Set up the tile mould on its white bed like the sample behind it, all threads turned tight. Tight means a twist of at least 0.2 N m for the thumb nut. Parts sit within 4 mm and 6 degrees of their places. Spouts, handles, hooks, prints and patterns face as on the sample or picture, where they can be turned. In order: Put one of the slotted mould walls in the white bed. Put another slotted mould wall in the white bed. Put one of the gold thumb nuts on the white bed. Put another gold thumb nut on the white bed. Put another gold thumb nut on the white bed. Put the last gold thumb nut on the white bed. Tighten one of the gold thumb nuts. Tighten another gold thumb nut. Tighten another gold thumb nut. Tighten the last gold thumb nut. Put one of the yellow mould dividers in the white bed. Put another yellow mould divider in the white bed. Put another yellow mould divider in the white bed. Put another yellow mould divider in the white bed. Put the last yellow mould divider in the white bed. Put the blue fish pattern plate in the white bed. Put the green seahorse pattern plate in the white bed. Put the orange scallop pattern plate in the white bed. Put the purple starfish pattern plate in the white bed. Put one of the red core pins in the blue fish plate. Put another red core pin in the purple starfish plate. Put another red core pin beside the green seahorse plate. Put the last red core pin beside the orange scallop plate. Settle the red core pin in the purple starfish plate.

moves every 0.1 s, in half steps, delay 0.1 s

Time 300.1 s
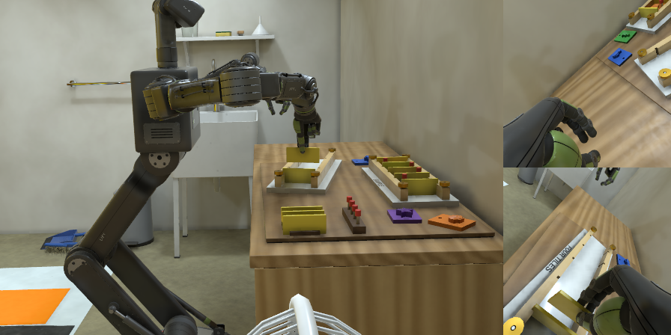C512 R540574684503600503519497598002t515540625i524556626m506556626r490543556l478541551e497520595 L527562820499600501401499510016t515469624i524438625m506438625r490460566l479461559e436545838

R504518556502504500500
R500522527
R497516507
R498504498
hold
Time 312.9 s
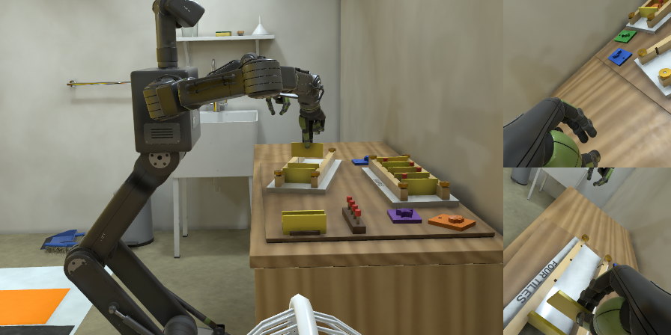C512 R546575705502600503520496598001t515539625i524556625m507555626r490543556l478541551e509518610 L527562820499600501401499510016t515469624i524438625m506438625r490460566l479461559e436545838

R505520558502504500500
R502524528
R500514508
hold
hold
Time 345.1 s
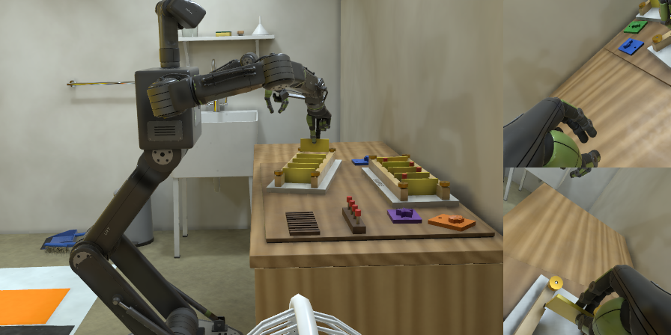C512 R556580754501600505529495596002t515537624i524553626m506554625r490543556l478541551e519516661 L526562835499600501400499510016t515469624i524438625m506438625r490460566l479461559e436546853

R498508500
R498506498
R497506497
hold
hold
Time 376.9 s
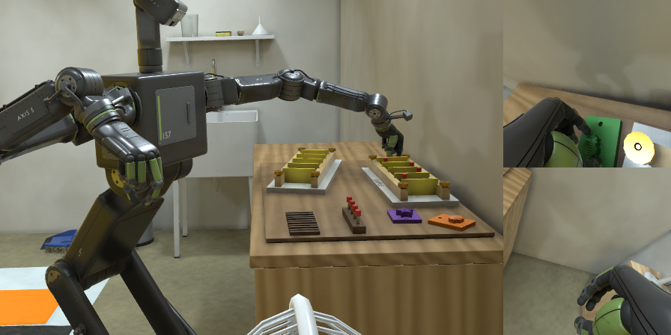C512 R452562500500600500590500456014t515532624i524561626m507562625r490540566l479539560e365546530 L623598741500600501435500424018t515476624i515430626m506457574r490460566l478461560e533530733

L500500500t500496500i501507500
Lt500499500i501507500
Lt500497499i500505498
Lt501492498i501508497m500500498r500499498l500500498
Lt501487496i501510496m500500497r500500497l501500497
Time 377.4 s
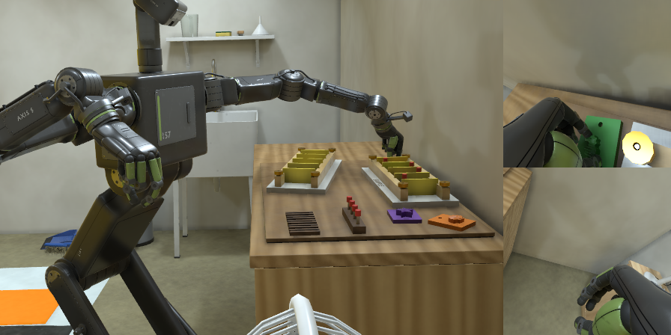C512 R452562500501600500590500456014t515532624i524561626m507562625r490540566l479539560e365546530 L623599741500600501435501424014t515475624i515436626m507457574r490460566l478461560e533531733

Lt501487497
Lm500500497r500500497l501499497
L498494500i502511497m500500497r500500497
L498482500m500500497l501499498
L498470500m500500497r500500497l500500498
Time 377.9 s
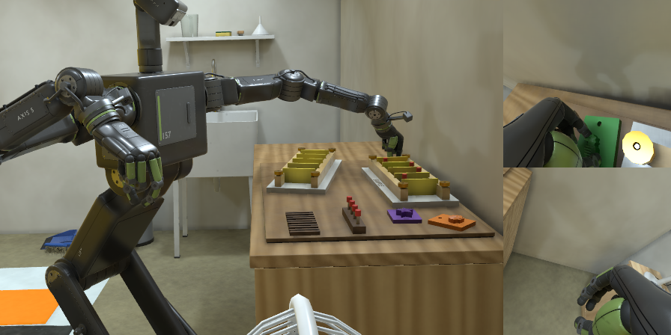C512 R452562500500600500590500456014t515532624i524561626m507562625r490540566l479539560e365546530 L623598741500600501435500424012t515473624i515436625m507456569r490460561l479460555e532530733

L498464500
L498468500m500500497r500499497l500500498
L498478498
Lm500500497r500499498l500499498
hold
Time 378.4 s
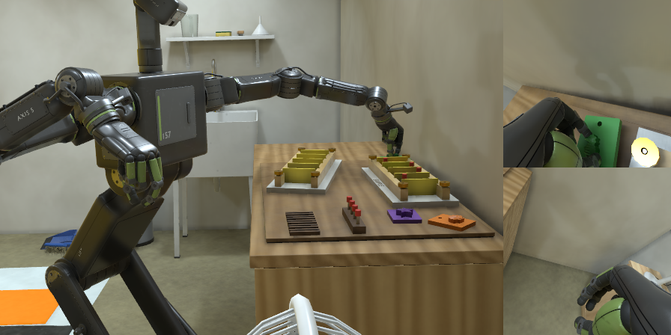C512 R452562500500600500590500456014t515532624i524561626m507562625r490540566l479539560e365546530 L623592741500600501435500424012t515473624i516436625m507456565r490459558l479460553e532529734

hold
L498478500m500499499r499499499l500499499
L498454500
L498434500
L498424498
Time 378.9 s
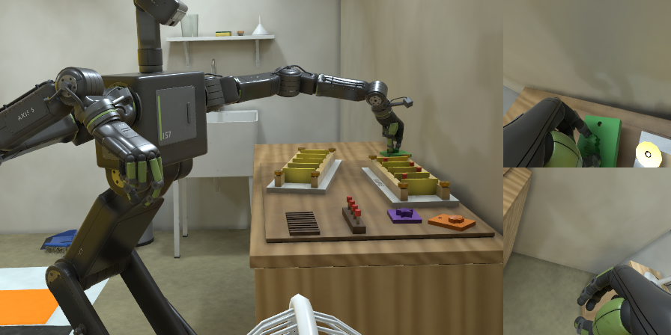C512 R452562500500600500590500456014t515532624i524561626m507562625r490540566l479539560e365546530 L623586741500600501435500424012t515473624i516436625m507455563r490458556l478458551e531528735

L498434498
L498454500
L498476500
hold
hold
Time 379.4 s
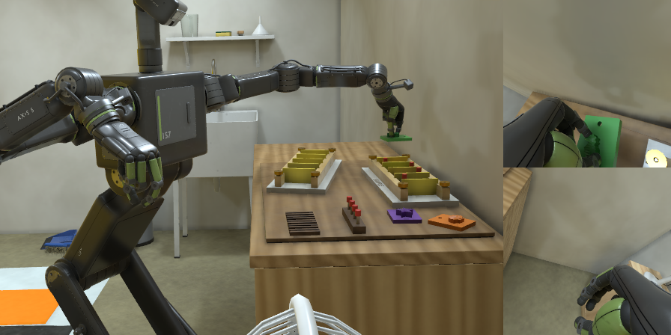C512 R452562500500600500590500456014t515532624i524561626m507562625r490540566l479539560e365546530 L623573741500600501435500424013t515473624i516436625m507455563r490458556l478458551e530524735

hold
hold
B501497501
B504490505
B509480511
Lt502489497i501510497r500499499 B514469517
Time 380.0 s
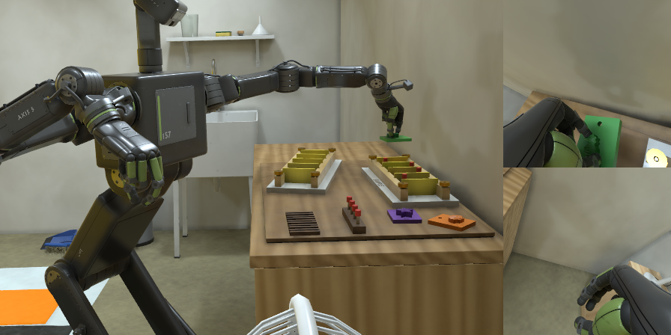C512 R453561499500600500590500457014t515532624i524561626m507562625r490540566l479539560e365546528 L622574741500600500436500423013t515473624i516436625m507455563r490458556l478458551e530524734

B519459522
B522452526
B525446530
B527443532
B528442532
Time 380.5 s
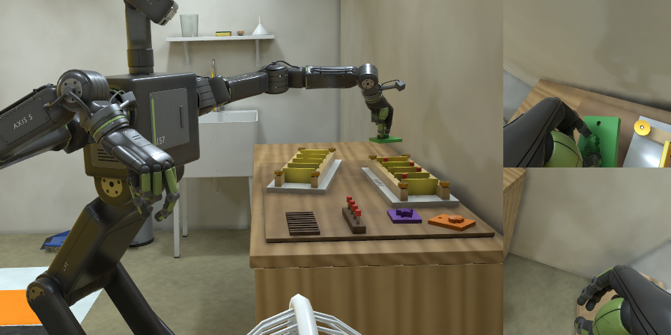C512 R465562473501600500594500466014t515532624i524561626m507562625r490540566l479539560e376546489 L609573730500600501444501417012t517473624i515436625m507455563r490457556l478458551e516524712

B527443532
B526444531
B524449528
B521455524
B517463520
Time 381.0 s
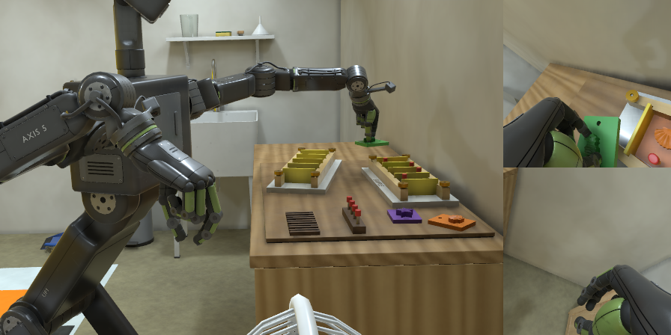C512 R481562446500600501597500476014t515532624i524561626m507562625r490540566l479539560e389546458 L597573718500600501453501412012t517473624i515436625m507455563r490457556l478458551e508524693

B512472516
Lt500489498i502511497 B507483510
B503493504
hold
hold
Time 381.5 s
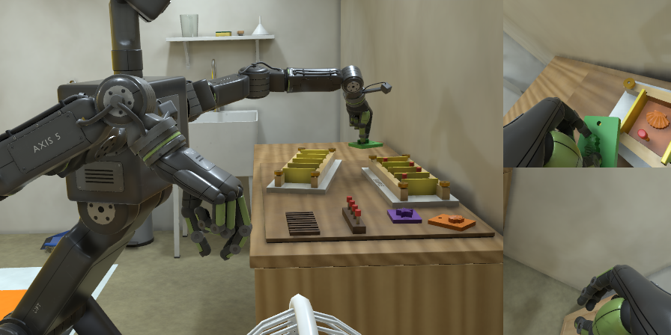C512 R489562434500600501598500481014t515532624i524561626m507562625r490540566l479539560e397546442 L592573712500600501457501410012t516473624i515436625m507455563r490457556l478458551e503524683

hold
hold
hold
hold
hold
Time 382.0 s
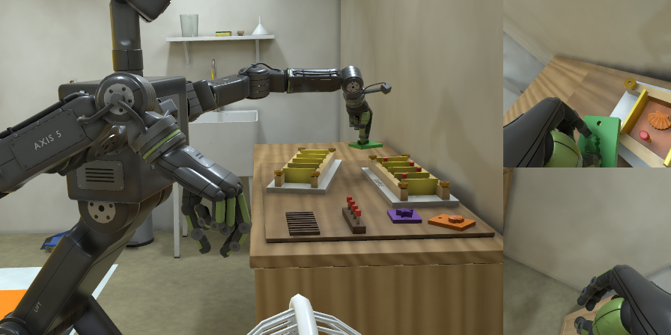C512 R489562435500600500598500481014t515532624i524561626m507562625r490540566l479539560e397546442 L592574713500600501457500410012t516473624i515436625m507455563r490457556l478458551e504524683

hold
L485486505500506500500t499489497
L467476509500512500500
L442476517500520498500
L423484523500528498500
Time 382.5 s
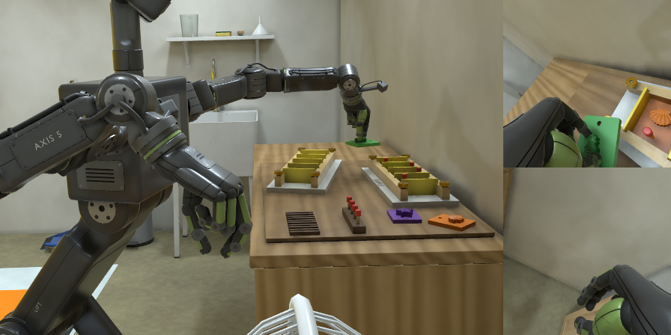C512 R489562435500600500598500481014t515532624i524561626m507562625r490540566l479539560e397546442 L589571714499600501453500411012t515473624i515436625m507455563r490457556l478458551e499525686

L414492528500534498500
L415496525500536498500
L419498524500536500500
L421500524498536500500e417554515
L419504524498534500500e424558507
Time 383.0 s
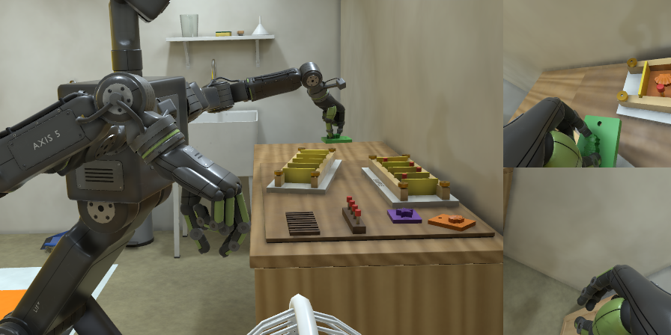C512 R489562436500600500598500481014t515532624i524561626m507562625r490540566l479539560e397546442 L567570721501600501429501430012t515473624i515436625m507455563r490457556l478458551e474537697

L421514522500534500500
L435530519500532500500
L454544514498526500500
L477540507500516500500
L494526501500508500500
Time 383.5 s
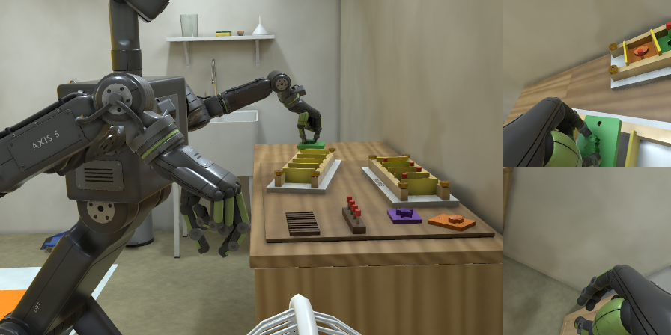C512 R489562436501600500598500481014t515532624i524561626m507562625r490540566l479539560e397546442 L548576727501600499411500454012t515473624i515436625m507455563r490457556l478458551e456549698

L502510498500504500500
hold
hold
hold
L502506498498500502500
L503514497t502489497
